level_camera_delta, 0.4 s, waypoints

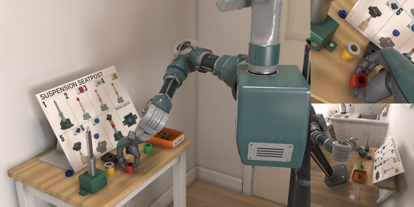R -111 684 1196, 0 100 1, -83 0 56, 27, tips 15 24 125, 24 65 126, 6 65 126, -10 40 66, -22 39 60. Base. Camera 1469, -1 36 93, 100 3 0

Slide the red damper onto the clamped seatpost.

R499498500500500500483t501513497i499492497m500497498r500500497l501500497
